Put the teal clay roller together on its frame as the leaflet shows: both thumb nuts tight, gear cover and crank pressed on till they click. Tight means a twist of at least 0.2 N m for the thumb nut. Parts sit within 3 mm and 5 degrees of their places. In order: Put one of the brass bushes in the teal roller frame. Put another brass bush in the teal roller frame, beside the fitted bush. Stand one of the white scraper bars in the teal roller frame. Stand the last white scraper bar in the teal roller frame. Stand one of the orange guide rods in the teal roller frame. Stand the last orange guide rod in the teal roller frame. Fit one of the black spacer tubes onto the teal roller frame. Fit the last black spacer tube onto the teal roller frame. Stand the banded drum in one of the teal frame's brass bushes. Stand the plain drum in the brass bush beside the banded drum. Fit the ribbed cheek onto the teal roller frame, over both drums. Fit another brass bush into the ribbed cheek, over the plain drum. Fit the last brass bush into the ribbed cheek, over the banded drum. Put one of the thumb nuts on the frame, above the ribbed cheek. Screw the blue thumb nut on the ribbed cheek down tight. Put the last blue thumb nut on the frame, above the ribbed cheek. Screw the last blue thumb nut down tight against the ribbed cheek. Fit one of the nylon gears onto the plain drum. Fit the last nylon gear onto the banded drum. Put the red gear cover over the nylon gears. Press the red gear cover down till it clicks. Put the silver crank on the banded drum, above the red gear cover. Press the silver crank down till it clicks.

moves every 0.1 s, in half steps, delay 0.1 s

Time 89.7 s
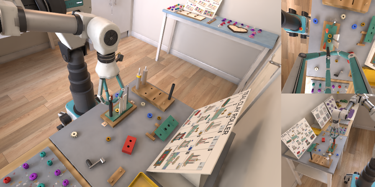C543 R477621368502600499551498414015t500486699i513508699m489506700e393527334

hold
hold
Rt500499501
R497484503
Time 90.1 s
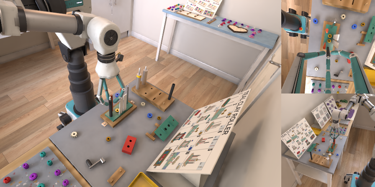C543 R477621368502600499551498414023t500482699i516509700m484509700e393527334

R499456502t500499500
R500432503
R502422504e484466510
R520434514
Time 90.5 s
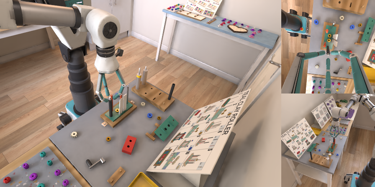C543 R477611368503600498551497414024t500481699i516509700m484509700e392523335

R548458526
R580480542500502503500
R605494552500504503500
R617500559e622486537
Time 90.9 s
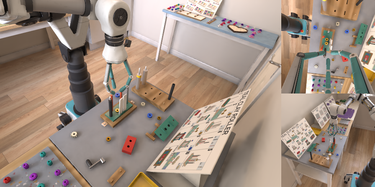C543 R488607373501600499550498413024t500481699i516509700m484509700e405518339

R622502563500504500500
R622506563501504498500
R623508561501504498500
R623508561501504498500e615518558
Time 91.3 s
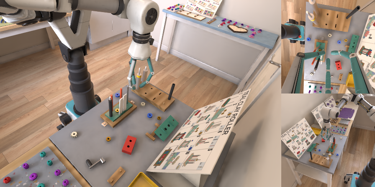C543 R509608384500600499548499412024t500481699i516509700m484509700e427518347

R623510561500504500500e613520566
R622512563500504500500e610522574
R623512561501504498500e608528580
R621514560501504498500
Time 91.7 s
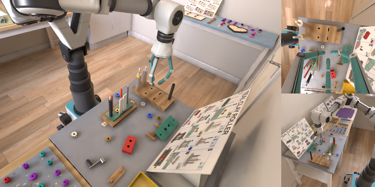C543 R531610394499600500546500411024t500481699i516509700m484509700e447521360

R619516560500504497500
R601520554498504499500
R575522541
R545518524
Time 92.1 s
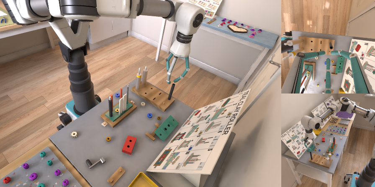C543 R549614403499600500544501410024t500481699i516509700m484509700e462529375

R521512512
hold
hold
hold
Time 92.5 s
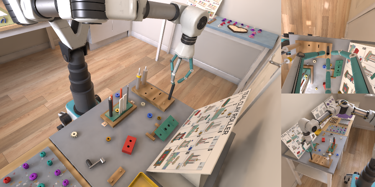C543 R552616404500600500544500410024t500481699i516509700m484509700e464531377

hold
hold
R499514502t500498500i502501500m498501500
R497528500500502500500
R497536500
